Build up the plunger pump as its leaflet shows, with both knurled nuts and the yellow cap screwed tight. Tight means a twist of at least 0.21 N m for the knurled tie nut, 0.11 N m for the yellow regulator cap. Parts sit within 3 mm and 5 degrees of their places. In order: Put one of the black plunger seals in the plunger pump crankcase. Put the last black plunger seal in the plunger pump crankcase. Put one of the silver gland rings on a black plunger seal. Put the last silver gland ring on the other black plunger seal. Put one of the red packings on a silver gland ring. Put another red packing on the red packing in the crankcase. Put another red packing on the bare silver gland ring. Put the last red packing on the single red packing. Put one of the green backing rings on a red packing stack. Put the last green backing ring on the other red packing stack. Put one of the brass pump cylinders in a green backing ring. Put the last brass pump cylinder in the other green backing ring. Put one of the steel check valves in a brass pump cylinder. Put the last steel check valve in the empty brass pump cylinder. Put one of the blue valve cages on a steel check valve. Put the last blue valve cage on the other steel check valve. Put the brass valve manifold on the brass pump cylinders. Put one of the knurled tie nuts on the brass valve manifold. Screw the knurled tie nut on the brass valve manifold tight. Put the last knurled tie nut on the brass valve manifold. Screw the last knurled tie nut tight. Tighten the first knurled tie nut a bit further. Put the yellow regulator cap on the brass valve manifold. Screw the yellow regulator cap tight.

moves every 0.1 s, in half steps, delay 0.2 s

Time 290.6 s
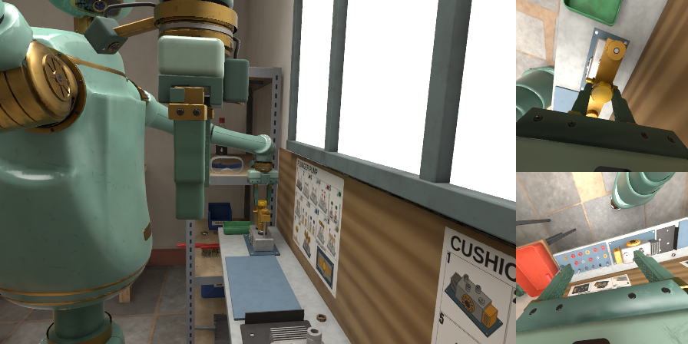C509 R483516331499600501490499600110e420434308 L503580569499600501599501514036e434508556

L499500498500602500500e498498501
L499500498502594499500
L499500498501558502500
L499500498501520502500
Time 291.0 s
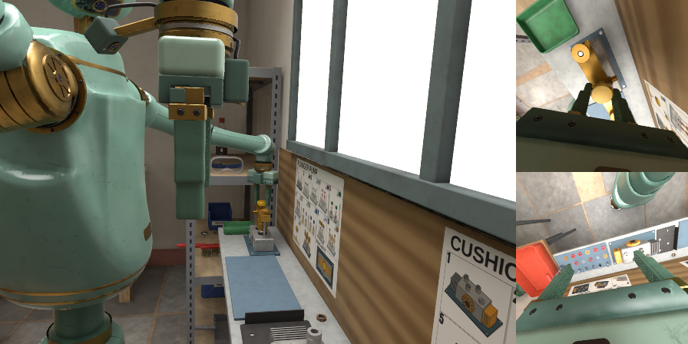C509 R483516331499600501490499600110e420434308 L503580569500600501581501441036e434508556

hold
hold
hold
L499500498500454500511
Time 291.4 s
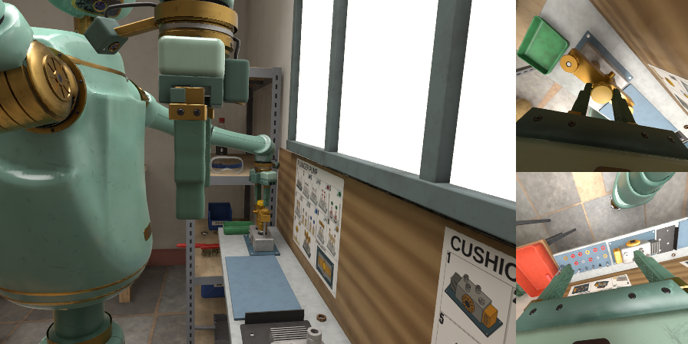C509 R483516331499600501490499600110e420434308 L503580569500600501563501422036e434509556

L499500498500410500500
L500498500500394500500
L500498500500394500500
L498500501500394500500
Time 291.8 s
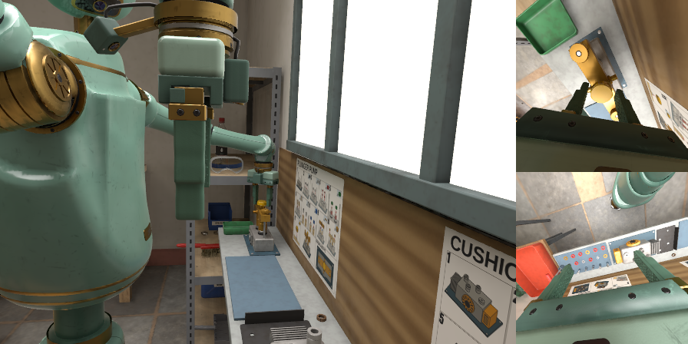C509 R483516331499600501490499600110e420434308 L503580568500600501589501455047e434508556

L498500501499394498500
L500498500499394498500
L500498500498394501500
L500500500498394501500e504490500
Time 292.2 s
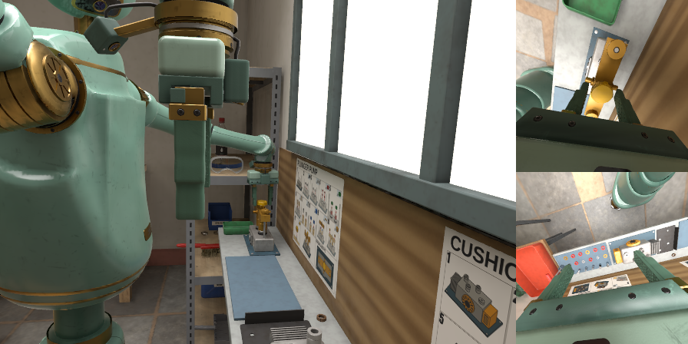C509 R483516331499600501490499600110e420434308 L503580569500600502594500534047e434508556

L500500500499394498500
L500498500499394498500
L497498499499394498500
L497500499500394500500
